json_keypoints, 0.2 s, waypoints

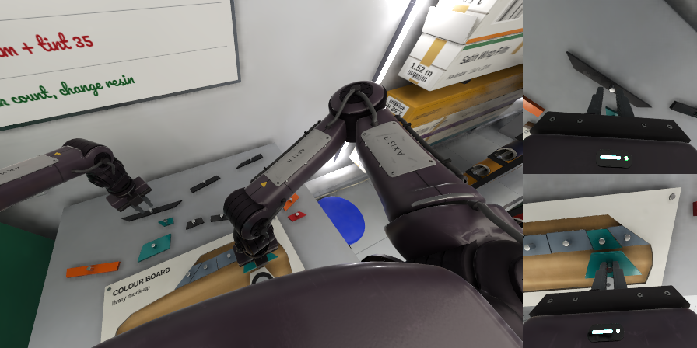R 256 -44 56, 0 -1 -100, 13 -99 1, 11. L 544 312 38, 0 0 -100, 56 -83 0, 24. Base. Camera 128 -19 642, 58 -17 -79, -28 -96 0
{"right": {"points": [256.3, -42.9, 175.7, 254.3, -28.4, 55.6, 258.4, -58.7, 55.8]}, "left": {"points": [543.7, 312.4, 158.2, 556.0, 294.3, 38.2, 531.6, 330.4, 38.2]}, "base": [0.0, 0.0, 0.000]}

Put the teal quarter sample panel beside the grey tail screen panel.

{"right": {"points": [270.4, -40.9, 152.5, 253.5, -33.8, 33.5, 256.3, -54.1, 33.6]}, "left": {"points": [545.1, 308.0, 145.9, 557.1, 290.0, 25.9, 532.8, 326.1, 25.9]}, "base": [0.8, -0.7, -0.001]}
